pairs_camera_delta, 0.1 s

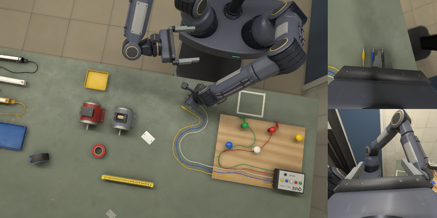R 108 -235 949, 99 -9 7, 10 98 -19, 110. L 121 -57 1240, -25 -3 97, 56 -82 12, 7. Base. Camera 2056, -1 -15 -99

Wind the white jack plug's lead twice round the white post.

R: position x=+0 y=+0 z=+0 rotation rx=+0.0 ry=-0.1 rz=+0.0 | L: position x=+0 y=-1 z=-1 rotation rx=-0.1 ry=-0.1 rz=+0.0 grip=-6 | base forward=+0 left=+0 turn_left=+0.0
